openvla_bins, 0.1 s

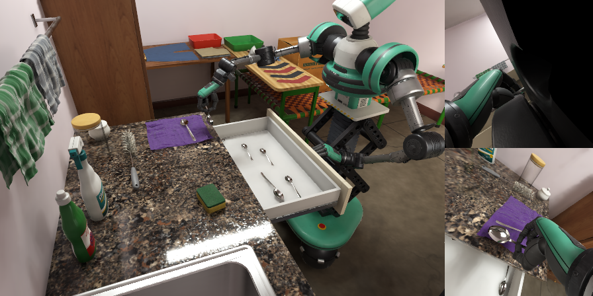R -68 -160 1282, 1 89 45, -94 16 -29, 0, tips 18 37 107, 19 51 108, 6 45 62, -10 43 56, -22 42 50. L 406 37 1337, -88 33 34, 46 75 47, 0, tips 18 -46 123, 20 -54 125, 5 -40 120, -13 -47 122, -27 -55 108. Base. Camera 826, -1 -82 -57

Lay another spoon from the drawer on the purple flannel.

128 128 128 128 128 128 0 128 128 128 128 128 128 128 128 128 128 128 128 128 128 128 128 128 128 128 128 128 0 128 128 128 128 128 128 128 128 128 128 128 128 128 128 128 130 128 128
